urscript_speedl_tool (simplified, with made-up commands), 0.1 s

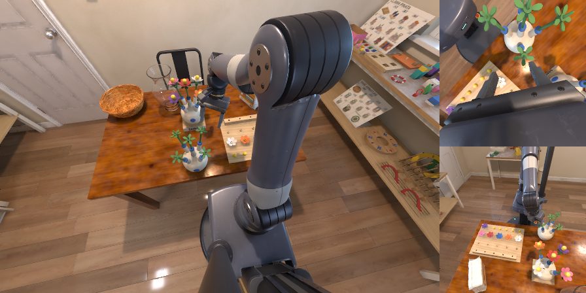R -38 491 409, -18 95 -27, -95 -9 31, 69. Base. Head -8 60. Camera 745, 0 86 50, 100 0 0

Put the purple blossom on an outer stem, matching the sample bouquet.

speedl(in_tool([-0.092, -0.204, 0.038, 0.06, -0.14, 0.01]), a=5)
rq_move(95)
set_base([0.000, 0.000, 0.00])
set_head([0.00, 0.00])
